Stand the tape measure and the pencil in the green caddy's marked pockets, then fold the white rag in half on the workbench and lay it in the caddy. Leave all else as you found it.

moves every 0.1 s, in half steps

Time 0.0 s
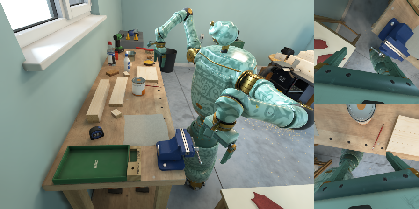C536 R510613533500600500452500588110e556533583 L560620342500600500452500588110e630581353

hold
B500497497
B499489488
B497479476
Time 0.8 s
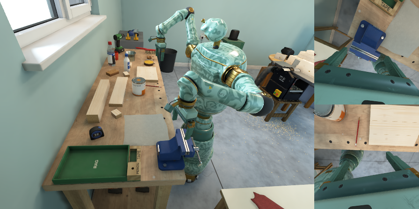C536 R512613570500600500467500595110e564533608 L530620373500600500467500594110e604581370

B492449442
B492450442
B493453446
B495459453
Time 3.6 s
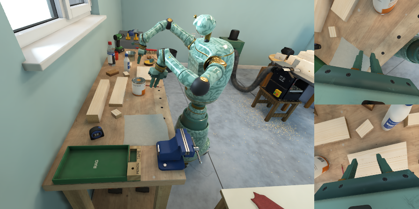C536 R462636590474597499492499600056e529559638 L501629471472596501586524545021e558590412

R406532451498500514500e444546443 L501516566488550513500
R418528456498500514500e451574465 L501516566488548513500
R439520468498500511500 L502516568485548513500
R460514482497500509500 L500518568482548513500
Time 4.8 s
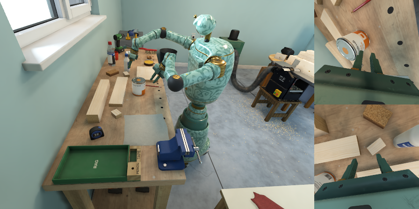C536 R445642581466594497492500600056e517577630 L499641514448585504565543437021e533602439

L497518565475542515500
L498520564472542515500
L495520564472542515500
L497520565472542515500e482524560
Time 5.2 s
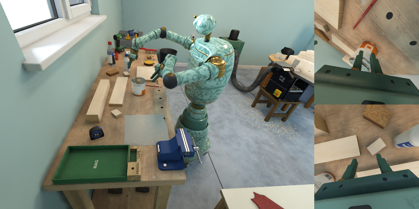C536 R445642581466594497492500600056e517577630 L498646528440580504537532413021e527606452

L495520564469540515500e484524561
L497520562469540515500
L495520564469538515500
L497520562469538515500
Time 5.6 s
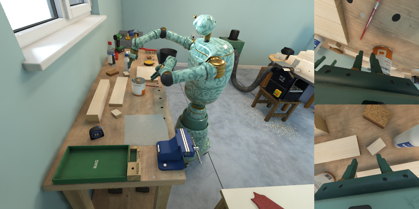C536 R445642581466594497492500600056e517577630 L497650542433574505507512401021e524609466

L499516551475532512500
L499512537481522509500
L499506518489512506500
hold
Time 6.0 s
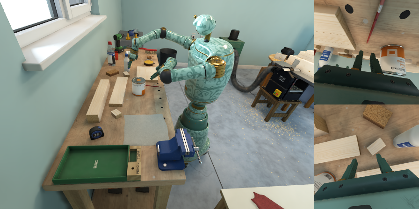C536 R445642581466594497492500600056e517577630 L496653549429570505492499400021e523610475

L500498500
hold
hold
hold
hold
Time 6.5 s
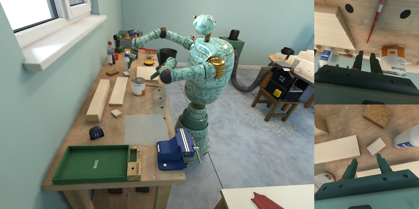C536 R445642581466594497492500600056e517577630 L496653549429570506492500400021e523610475

L501514499
L501530499
L503542497
L503544497501500499500
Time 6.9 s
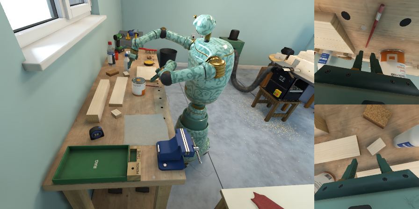C536 R445642581466594497492500600056e517577630 L496660548429571506492500400021e524613474

L501542499
L501538499
L503532500
L503524500
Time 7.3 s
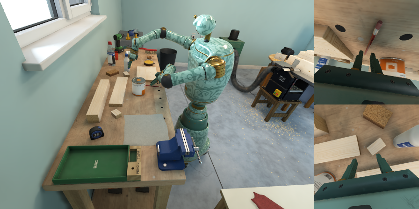C536 R445642581466594497492500600056e517577630 L497667548430571506492500400021e525618474

L501514501
hold
hold
L501498499
hold
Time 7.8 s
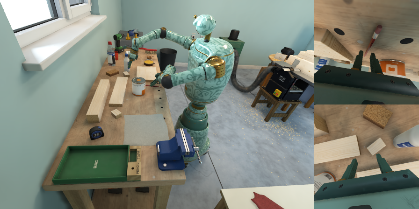C536 R445642581466594497492500600056e517577630 L497669548430571506492500400021e526619474

L500502500
L500506500
L503508500
L501508499
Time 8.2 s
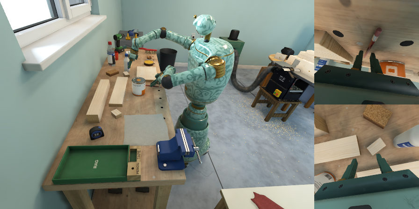C536 R445642581466594497492500600056e517577630 L497670548430571506492500400021e526619474

L500508500
L500508500
L500500500
L501500501
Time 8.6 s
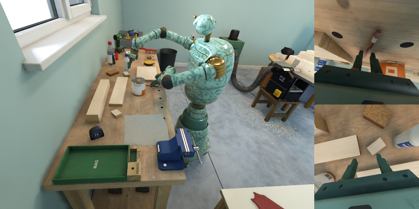C536 R445642581466594497492500600056e517577630 L497671548430571506492500400022e526620474

hold
hold
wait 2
L501498501
L501498501500500500478
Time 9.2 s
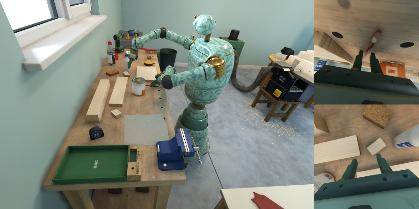C536 R445642581466594497492500600056e517577630 L497671548430571506492500400021e526620475

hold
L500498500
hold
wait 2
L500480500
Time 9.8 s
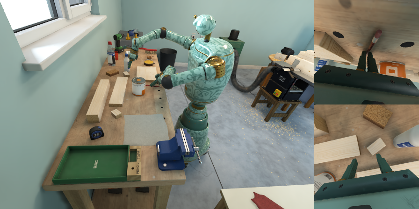C536 R445642581466594497492500600056e517577630 L497670548430571506492500400006e526619475

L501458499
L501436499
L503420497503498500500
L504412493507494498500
